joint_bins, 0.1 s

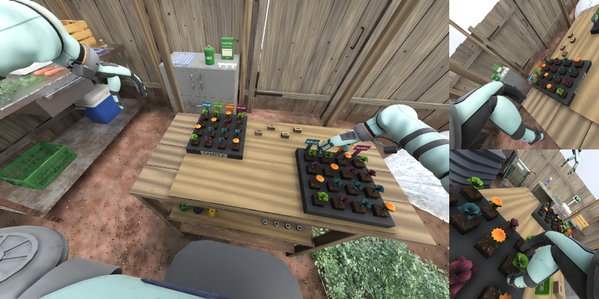R joints 59 57 -49 59 142 -96 -54, 541 -321 87, 0 0 -100, 2 100 0, 49, tips 13 9 104, 18 70 106, 3 70 105. L joints 59 100 -34 114 119 -78 44, 450 347 322, 0 0 -100, -97 26 0, 63, tips 13 -1 104, 18 -77 105, 3 -77 105. Torso joints 294. Base. Head 10 46. Camera 112 14 559, 63 12 -77, 18 -98 -1

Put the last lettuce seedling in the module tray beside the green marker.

127 141 127 146 126 141 143 203 128 128 128 128 128 128 128 128 128 128 128 128 128 128 128 128 202 128 128 128 128 128 128 128 128 128 128 128 128 128 128 128
